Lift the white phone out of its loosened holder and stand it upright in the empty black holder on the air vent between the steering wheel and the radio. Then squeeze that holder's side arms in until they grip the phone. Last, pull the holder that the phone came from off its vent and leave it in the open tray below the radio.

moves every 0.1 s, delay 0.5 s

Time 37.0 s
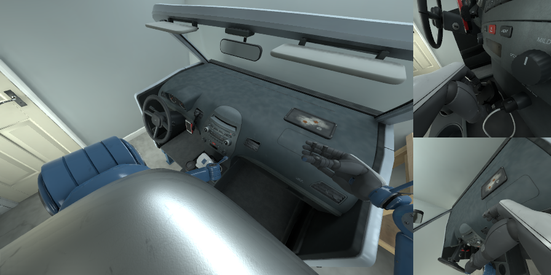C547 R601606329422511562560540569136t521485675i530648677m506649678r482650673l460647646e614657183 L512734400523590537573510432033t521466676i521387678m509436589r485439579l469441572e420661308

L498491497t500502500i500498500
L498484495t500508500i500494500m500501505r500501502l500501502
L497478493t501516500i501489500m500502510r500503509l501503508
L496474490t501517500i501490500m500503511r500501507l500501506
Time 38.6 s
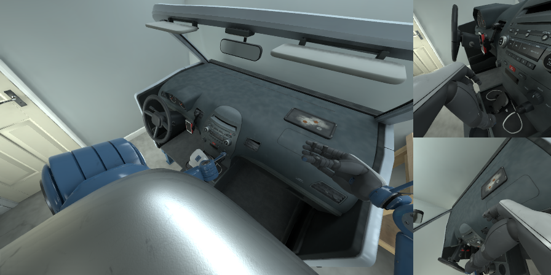C547 R602605329422511562560540569136t521485675i530648677m506649678r482650673l460647646e614657183 L502697382523590537572510432069t521495676i521370678m509438605r486442592l469443583e410660288

hold
hold
hold
hold
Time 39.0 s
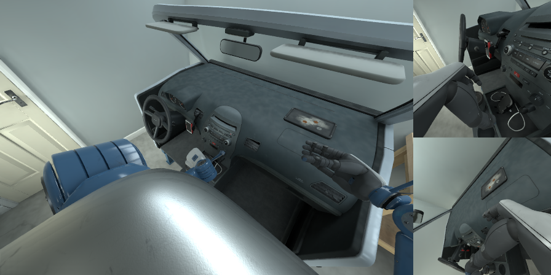C547 R602606330422511562560540569136t521485675i530648677m506649678r482650673l460647646e614657184 L500689377522590537572510432068t521495676i521373678m509438605r486443593l470444584e411661279

L499499499
hold
hold
hold
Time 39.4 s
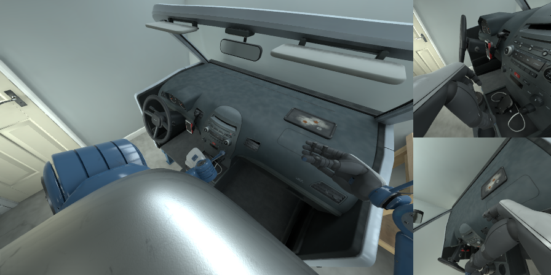C547 R602606329422511562560540569136t521485675i530648677m506649678r482650673l460647646e614657183 L500689377522590538573510432068t521495676i521373678m509438605r486443594l469444585e412661279

hold
hold
hold
hold
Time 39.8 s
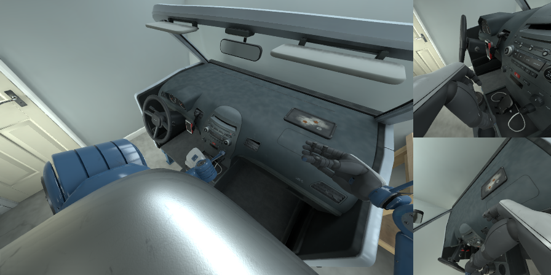C547 R602606329422511562560540569136t521485675i530648677m506649678r482650673l460647646e614657183 L500689377522590538573510432068t521495676i521373678m509438605r486443594l469444585e411661279

hold
hold
hold
hold
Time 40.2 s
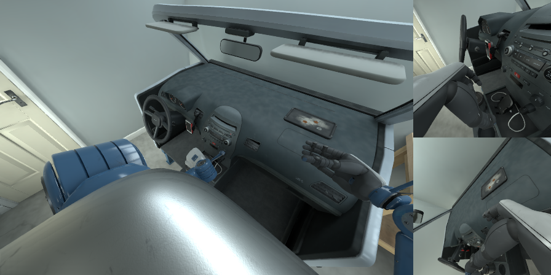C547 R602606329422511562560540569136t521485675i530648677m506649678r482650673l460647646e614657183 L500689377522590538573510432068t521495676i521373678m509438605r486443594l469444585e411661279

done
